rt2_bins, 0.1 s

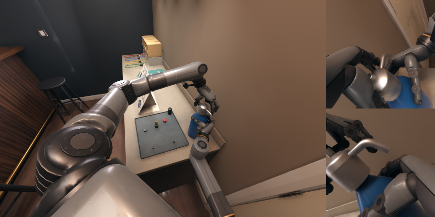R 610 112 177, 67 71 -20, 73 -68 1, 80, tips 28 -7 124, 27 85 125, 6 94 124, -17 93 121. L 611 119 258, 1 -1 -100, -2 100 -1, 87, tips 10 3 123, 29 -101 125, 6 -101 125, -13 -40 67. Base. Head 36 44. Camera 112 47 691, 58 42 -70, 58 -81 0

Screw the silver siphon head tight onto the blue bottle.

0 128 128 128 128 128 128 81 128 128 128 128 128 128 128 128 128 128 128 128 128 129 128 129 128 144 29 129 128 128 128 128 128 128 128 128 128 128 128 128 128 128 128 128
